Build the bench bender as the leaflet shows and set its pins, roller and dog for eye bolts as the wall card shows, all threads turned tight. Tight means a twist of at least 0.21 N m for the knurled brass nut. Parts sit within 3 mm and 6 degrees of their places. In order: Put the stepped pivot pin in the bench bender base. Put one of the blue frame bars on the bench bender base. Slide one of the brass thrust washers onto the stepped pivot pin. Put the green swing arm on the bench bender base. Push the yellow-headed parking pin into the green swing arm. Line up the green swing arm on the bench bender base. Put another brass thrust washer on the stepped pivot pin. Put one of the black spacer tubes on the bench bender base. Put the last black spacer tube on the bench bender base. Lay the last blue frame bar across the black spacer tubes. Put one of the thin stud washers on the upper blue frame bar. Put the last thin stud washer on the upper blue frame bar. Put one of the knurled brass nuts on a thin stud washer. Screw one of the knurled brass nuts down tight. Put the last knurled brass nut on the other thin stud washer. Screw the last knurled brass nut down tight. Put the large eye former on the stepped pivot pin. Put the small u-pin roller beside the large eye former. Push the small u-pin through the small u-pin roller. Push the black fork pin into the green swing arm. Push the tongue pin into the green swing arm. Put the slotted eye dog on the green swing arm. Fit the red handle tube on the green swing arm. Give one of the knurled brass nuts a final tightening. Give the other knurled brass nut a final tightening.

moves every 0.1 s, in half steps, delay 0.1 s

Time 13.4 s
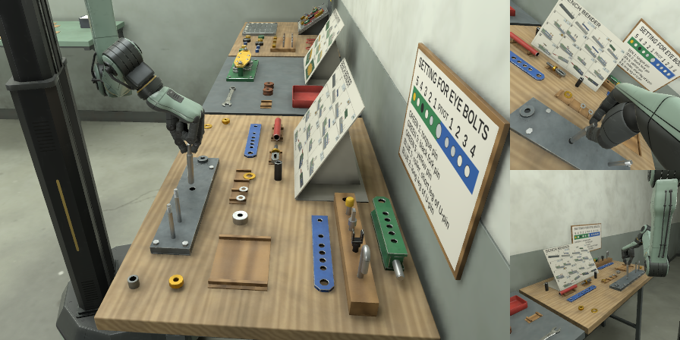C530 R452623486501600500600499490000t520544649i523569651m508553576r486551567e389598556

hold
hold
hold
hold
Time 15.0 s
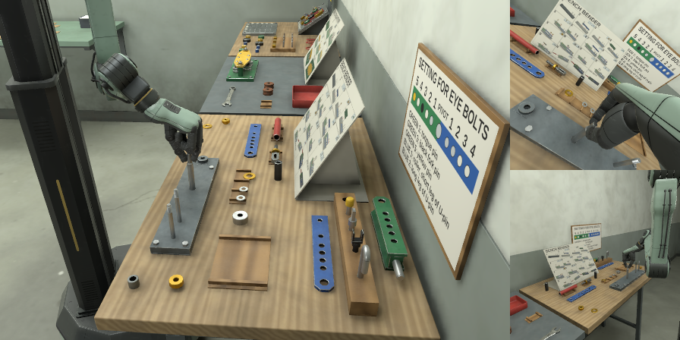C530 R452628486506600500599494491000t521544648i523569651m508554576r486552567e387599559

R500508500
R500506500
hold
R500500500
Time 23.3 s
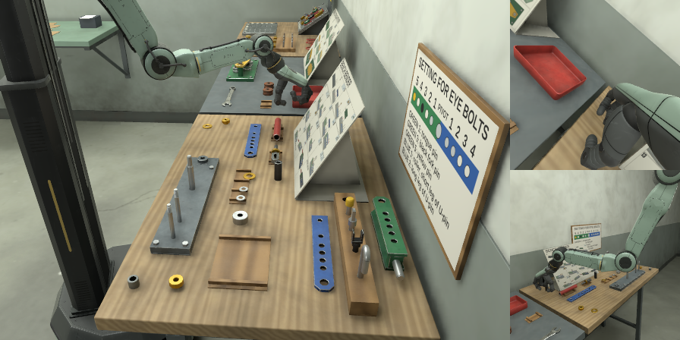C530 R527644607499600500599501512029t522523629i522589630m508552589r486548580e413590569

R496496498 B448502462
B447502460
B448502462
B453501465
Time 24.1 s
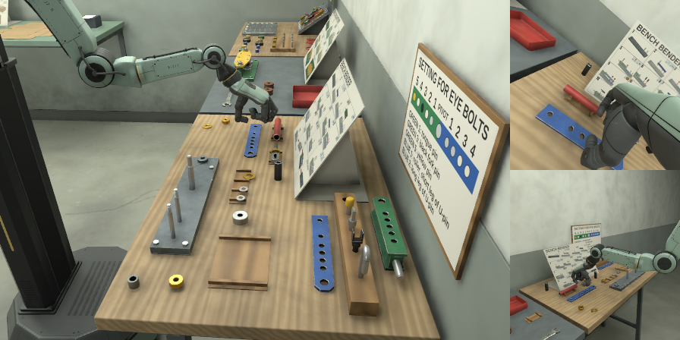C530 R493643568500600501600500492029t522523629i522589630m508552589r486548580e377591555

hold
R504504501
hold
hold
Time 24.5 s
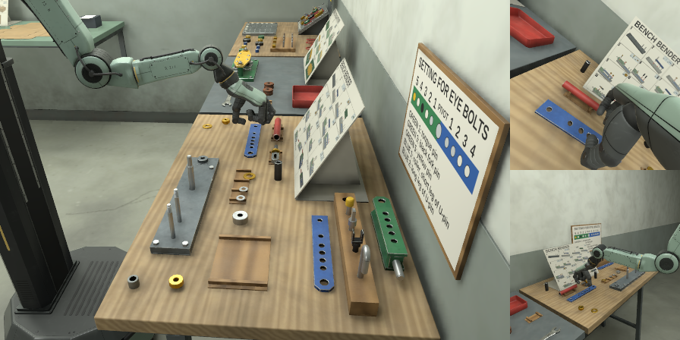C530 R493644568500600501600500491029t522523629i522589630m508552589r486548580e377591555

hold
hold
hold
R500516502
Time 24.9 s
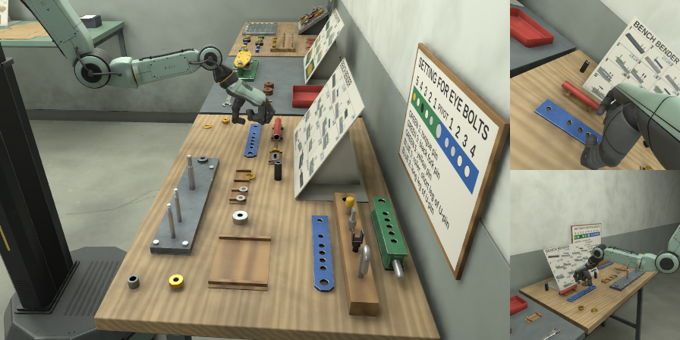C530 R493644567500600501600500491029t522523629i522589630m508552589r486548580e377591555

R498530502
R498528500
R500520500
hold
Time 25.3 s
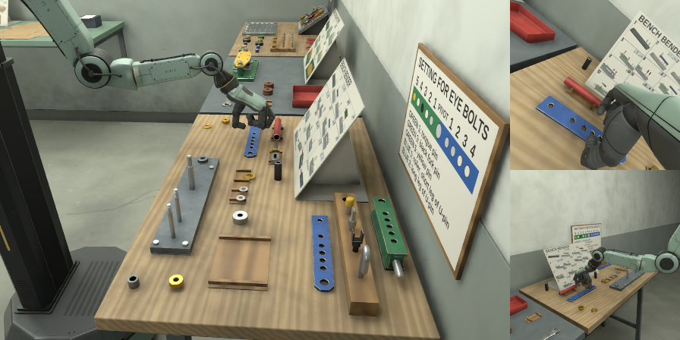C530 R493649568500600501600500491029t522523629i522589630m508552589r486548580e377591555

R500502500
hold
hold
hold
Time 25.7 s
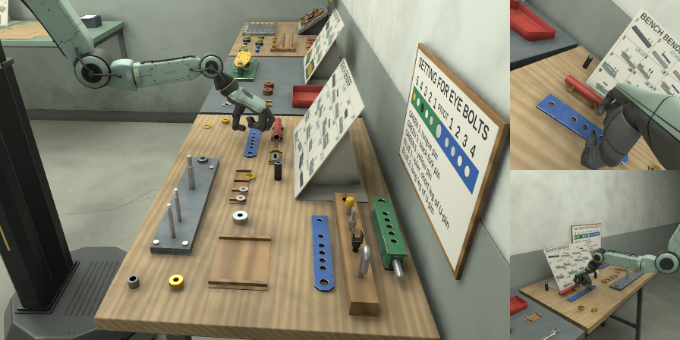C530 R493650568500600501600500491029t522523629i522589630m508552589r486548580e377591555

R500516500498498500500
R500530500
R500532500
R500526500500500498500
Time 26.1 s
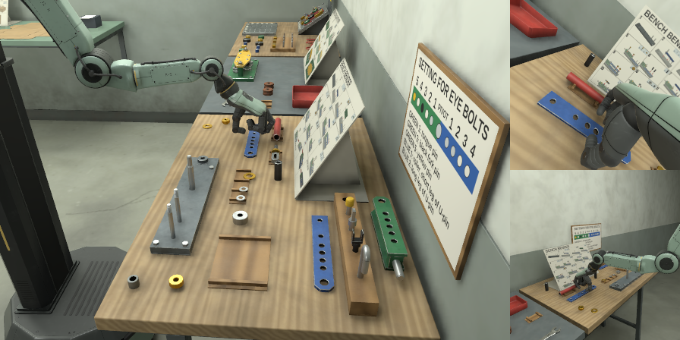C530 R493654568499600500600501492029t522523629i522589630m508552589r486548580e378590555

R500520500
R500516500
hold
R500502500
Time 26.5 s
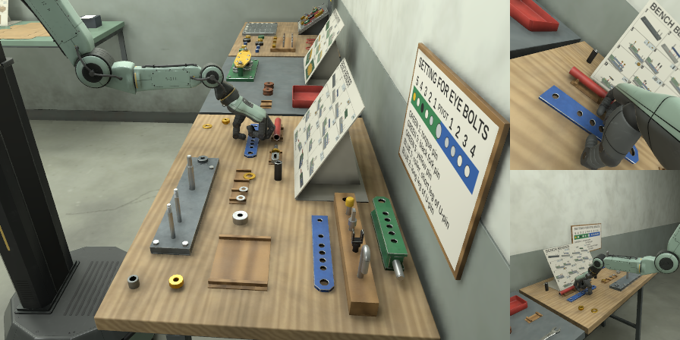C530 R493658568500600499600500492029t522523629i522589630m508552589r486548580e378590555

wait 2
R498502500
hold
R500504500t500503500i500496500
Rt500504500i500495500
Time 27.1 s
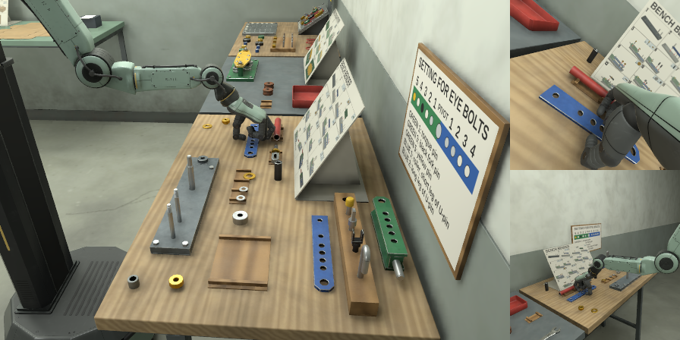C530 R493659568500600499600500492028t522523629i522589630m508552589r486548580e378590555

hold
Rt500504500i500495500
R498502500t500504500i500495501
Rt500499500
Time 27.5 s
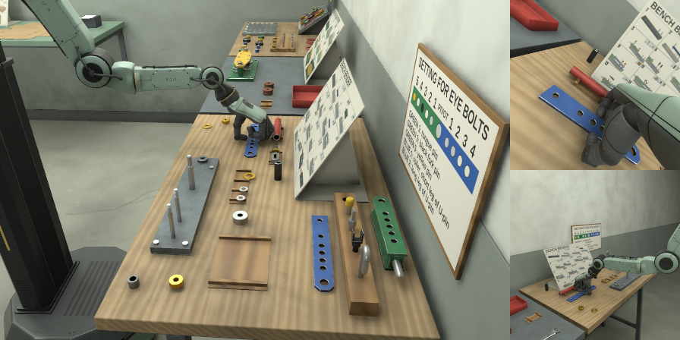C530 R493659568500600499600500492022t522527629i523584630m508552589r486548580e378590555

Rt501502499i501497499r500500499
R498506500t501511496i502489495m500500497r500500497
Rt502520493i503482491m500500496r500500496
Rt502521493i503480491
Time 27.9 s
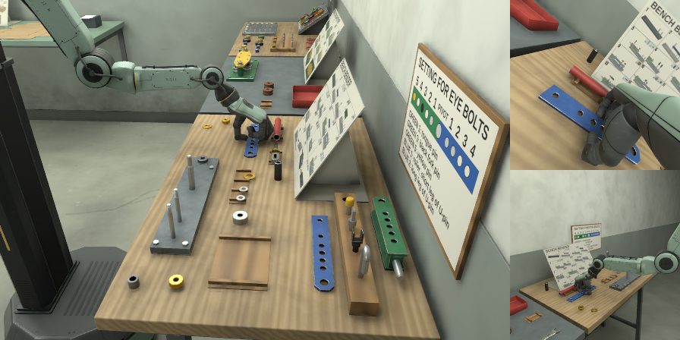C530 R493659568500600500600500492020t522529628i523582630m508553587r486549577e378590555

Rt502523492i504478491m500500496r500500496
Ri504478490m500500496
Rr500500497
Rm500500496r500501497
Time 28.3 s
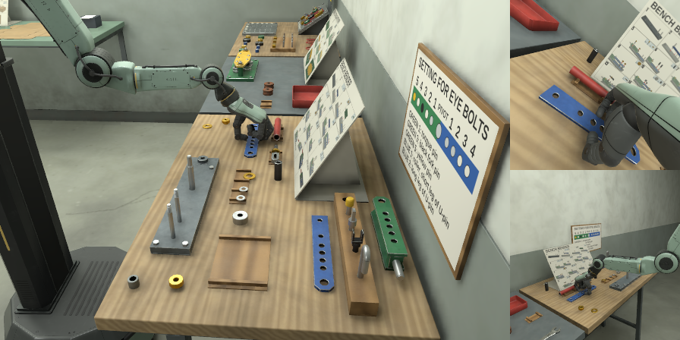C530 R493659568500600500600500492019t522529629i523582630m508553582r487549573e378590555

hold
R498500500m500500496r500501497
R498492500
R500480500m500501497r500501497
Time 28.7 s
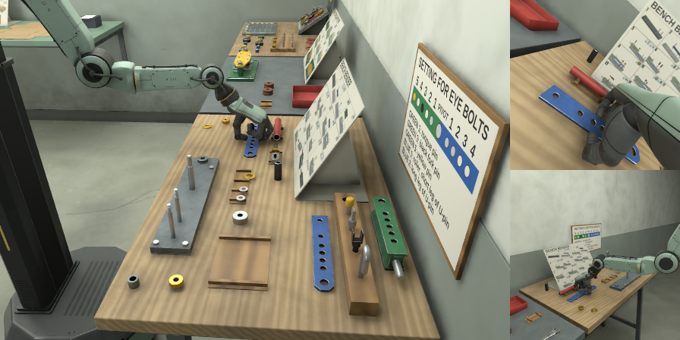C530 R493658568500600499600500492019t522529630i523582630m508553578r486550570e378590555

R502468500
R502464500
R500470500t502523489r500501499
R500480500
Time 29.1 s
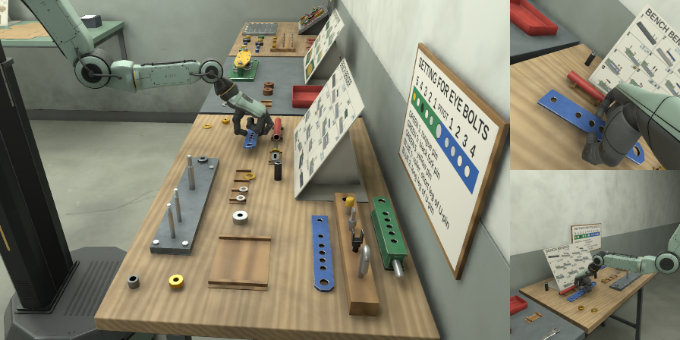C530 R493653568500600499600500492020t522529630i523581630m508554576r486551568e377591555

hold
hold
R502494500
hold
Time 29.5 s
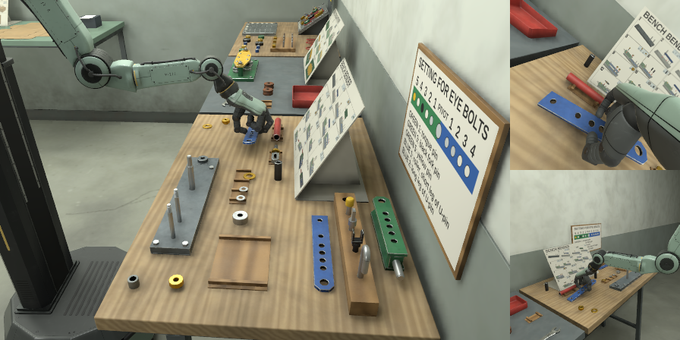C530 R493652568500600499600500492020t522529630i523581630m508554576r486551567e377591555

R500496500
hold
R498496498500496500500
R493496495500488502500
R488496491503478503500
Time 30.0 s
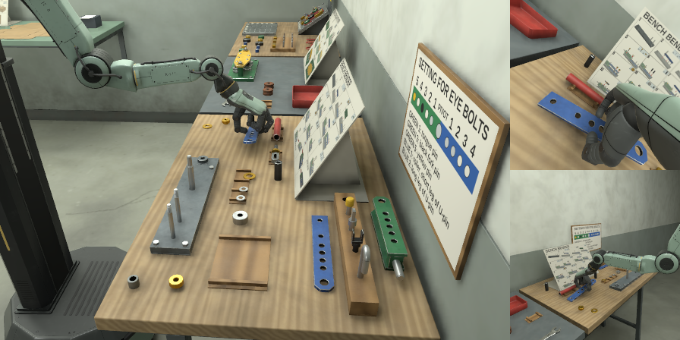C530 R493652567500600499600500495020t522529630i523581630m508554576r486551567e377591555

R485496487503470503500
R483494488503464503500
R480494486503464505500
R482496486503464505500
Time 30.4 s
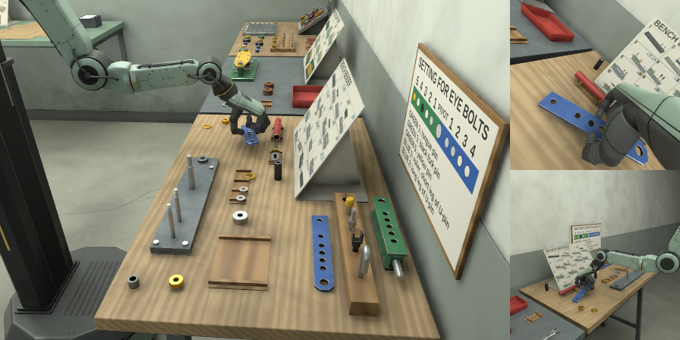C530 R489651565497600501598503519020t523529630i523581630m508554576r486551567e376591551

R483496488503464505500
R483494488503464505500
R482494486503464503500
R482496486501464504500
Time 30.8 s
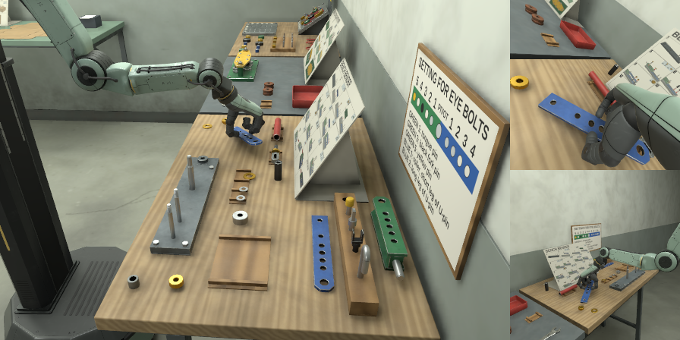C530 R485651562493600501589505546020t523529630i523581630m508554576r486551567e379590548

R481496488501464506500
R483494488503466505500
R483496488503466505500
R482496486501464506500
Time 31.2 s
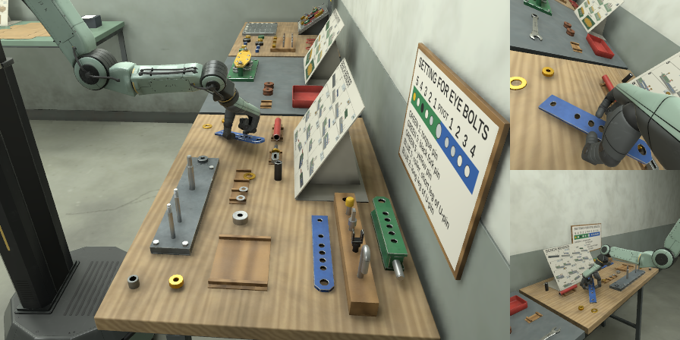C530 R482651560490600501575507566020t523529630i523581630m508554576r486551567e382588545

R483494488501464506500
R481496488503464505500
R483496488503464505500
R482496486501464506500
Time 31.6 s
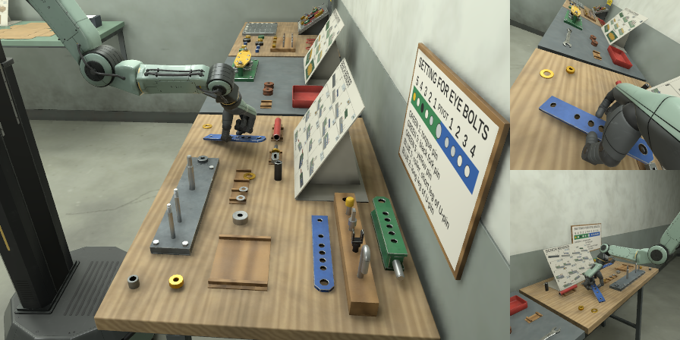C530 R477651557487599499553508584020t523529630i523581630m508554576r486551567e388585542

R483494488501466506500
R483494488503466505500
R483494488503466505500
R483496489501470506500
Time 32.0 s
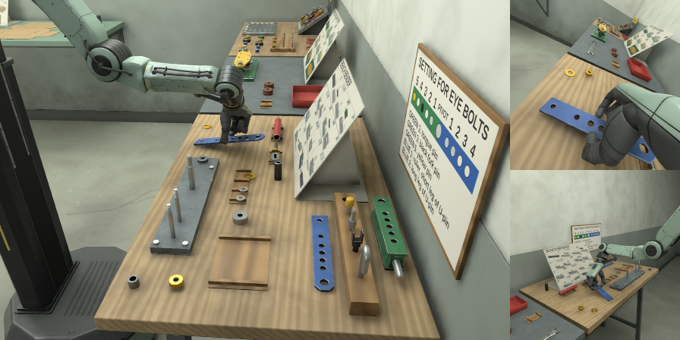C530 R473651553483599497525507597020t523529630i523581630m508554576r486551567e397579539

R486498493501474504500
R491504496500482502500
R495512497500492502500
R498514498
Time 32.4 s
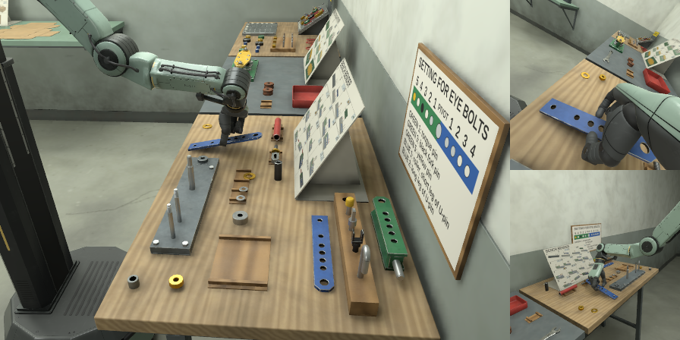C530 R470651552482598495508507599020t523529630i523581630m508554576r486551567e400577539

R500504500498500500500
R500498500
hold
hold
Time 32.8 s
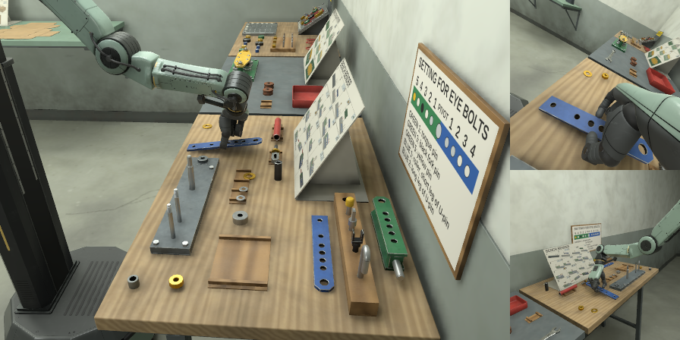C530 R470654552481598494507508599020t523529630i523581630m508554576r486551567e401576539

hold
R500502500
R500510500
R500512500
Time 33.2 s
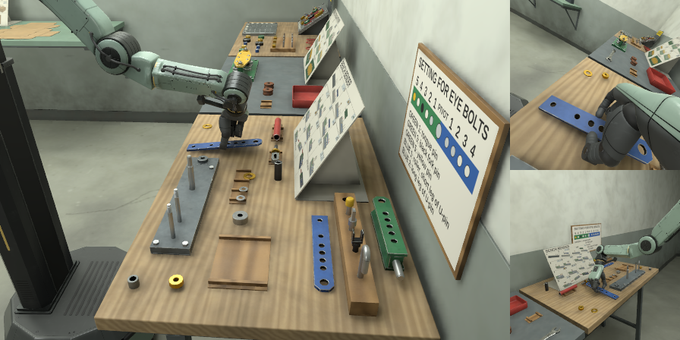C530 R470655552481598494507508599020t523529630i523581630m508554576r486551567e402575539

R500510500
R500508500
R500508500t501518493i503484493
R500504500t500506498i501494498
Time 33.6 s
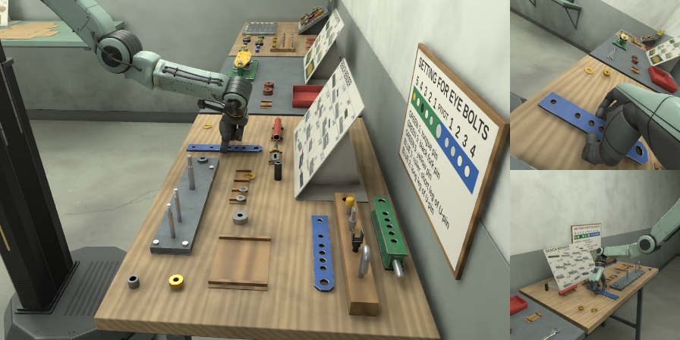C530 R470658552481598494507508599020t523529630i523581630m508554576r486551567e403574539

Rt500499500i500501500
hold
Rt500499500
Rt500498500i500502500
Rt500496500i499503500
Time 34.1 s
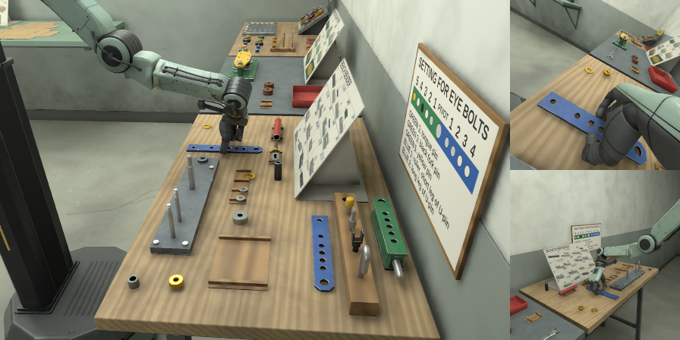C530 R470658552481598494507508599021t523528630i523582630m508554576r486551567e403574539

Rt499494500i499507500m500499504r500499503
Rt499495501i499507502m500499508r500497507
Rm500498509r500497508
Rt500499500m500500507r500498508
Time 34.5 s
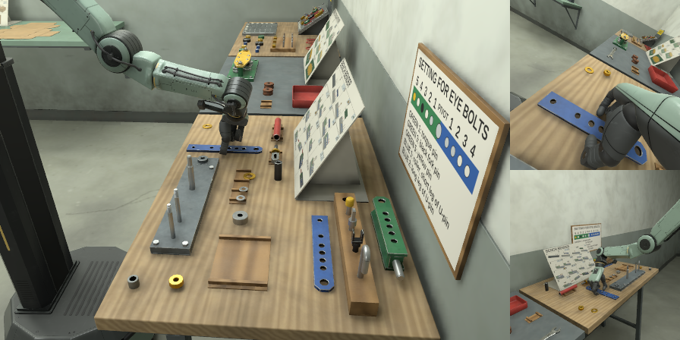C530 R470658552481598494507508599030t522522631i522589631m508552582r487549572e403574539

Rm500500505r500500505
Rm500501504r500500504
Ri500502500
Ri499502500r500500501
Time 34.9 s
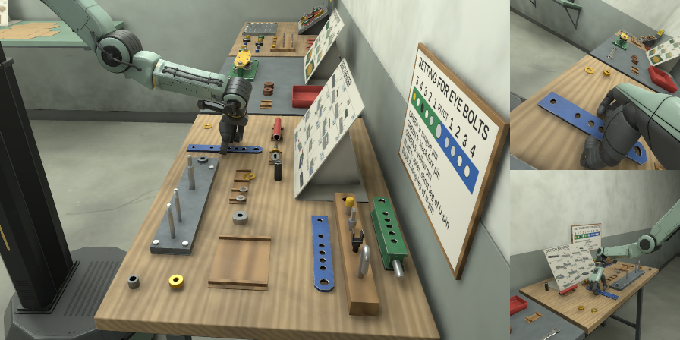C530 R470658552481598494507508599030t522521630i522590632m508552588r486548579e403574539

R500498500t500501499i500501500
R500480500500502500500t500501498i500500498
R500462500500508498500
R498468498500520498500i500499499
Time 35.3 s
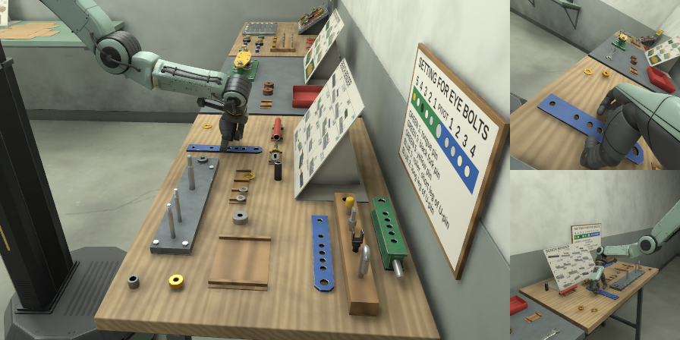C530 R470653552482598494510508599030t522522629i522590630m508553589r486548580e400577539

R498484498500530498500
R500494498501536496500
R500494498501538496500
R498494498499538496500
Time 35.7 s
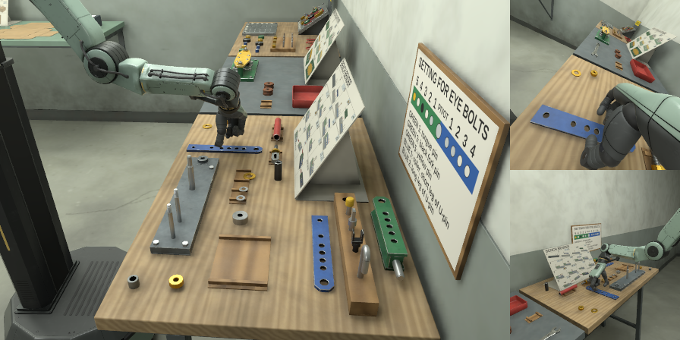C530 R470651551484599499536507593030t522523629i522590630m508553589r486548580e390584539

R498494500499536494500
R498494500499536494500
R498494498499536496500
R500496498498536498500
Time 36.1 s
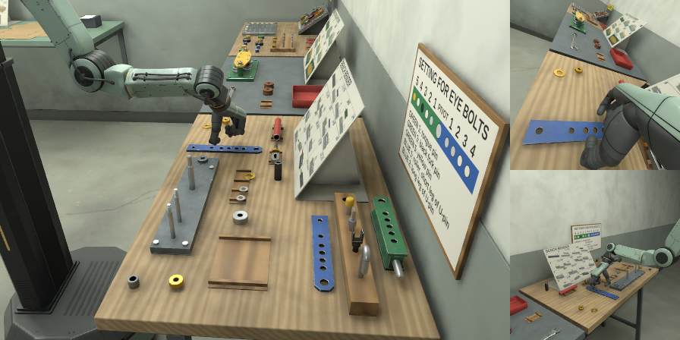C530 R470649551487599502561506579030t522523629i522590630m508553589r486548580e379590541

R500498500496536499500
R500498502494536499500
R500498502494536499500
R500498500494536501500
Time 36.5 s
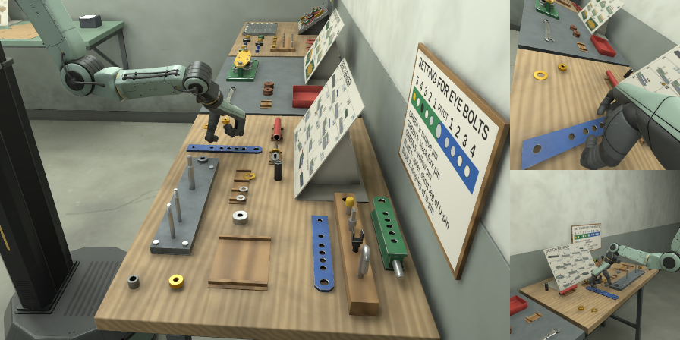C530 R470649551488599502579508561030t522523629i522590630m508553589r486548580e373592543

R498500500494536501500
R500498500494536501500
R500500500494536501500
R500498500494536499500
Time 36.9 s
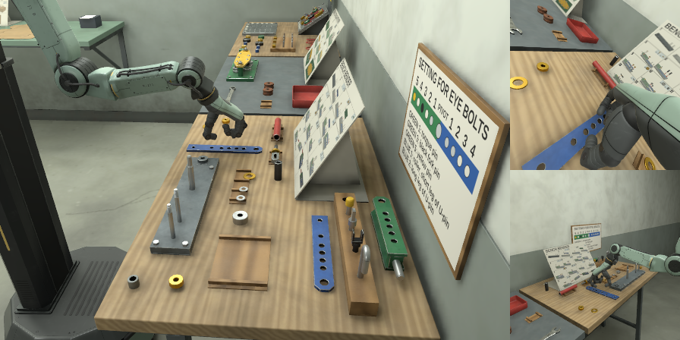C530 R470648551487599501594512533030t522523629i522590630m508553589r486548580e366595547

R498498500494536501500
R500498500494536501500
R502498502494536501500
R500500502492536502500
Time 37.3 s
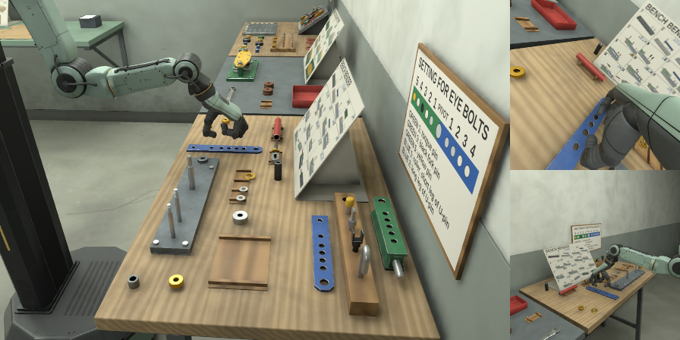C530 R470648551486599501599514504030t522523629i522590630m508553589r486548580e363596549

R500500500492536502500
R500498500494536501500
R500496500494538499500
R500498500494536499500
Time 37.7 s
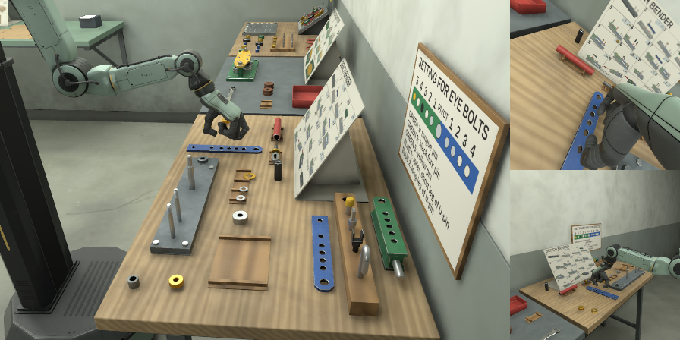C530 R470648551486599500596514475030t522523629i522590630m508553589r486548580e362596551

R500500500494536501500
R502498502495536503500
R500498502495536503500
R500498500492536502500
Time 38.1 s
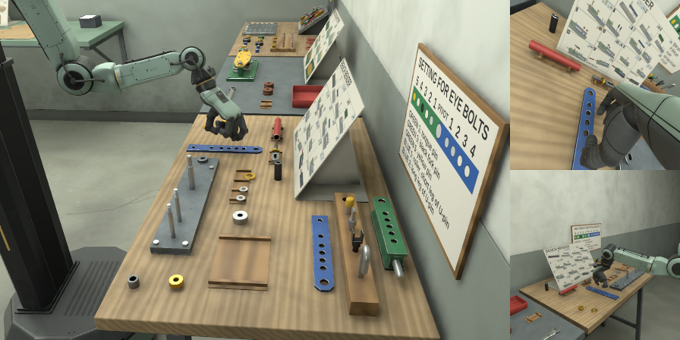C530 R470647551485599500586514452030t522522629i522590630m508553589r486548580e365595553

R500498500492536502500
R500498500494536501500
R500498500494536501500
R500500500494536501500
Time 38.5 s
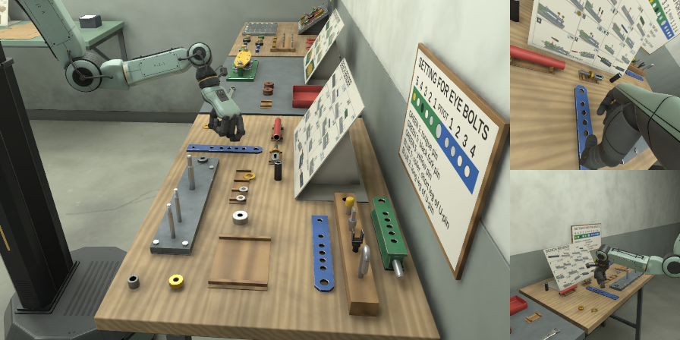C530 R470647551484599500566511426030t522522629i522590630m508553589r486548580e371593556

R502498500494536501500
R500498500495536503500
R500498502495536503500
R500498500494536501500
